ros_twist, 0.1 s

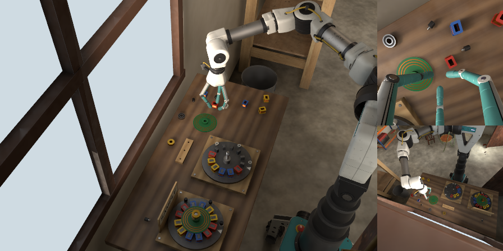R 610 -176 55, -2 1 -100, -77 -63 2, 32, tips 0 -22 199, 19 11 200, -19 11 200. Base. Camera 148 951 1386, 30 -56 -77, -89 -46 0

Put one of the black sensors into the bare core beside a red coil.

twist: {linear: {x: 0.063, y: -0.167, z: -0.023}, angular: {x: -0.01, y: -0.02, z: -0.32}}
gripper: {position: 0.032}
thumb: {thumb_x: 0.000, thumb_y: 0.000, thumb_z: 0.000}
index: {index_x: 0.000, index_y: 0.000, index_z: 0.000}
middle: {middle_x: 0.000, middle_y: 0.000, middle_z: 0.000}
cmd_vel: {linear: {x: 0.000, y: 0.000}, angular: {z: 0.00}}
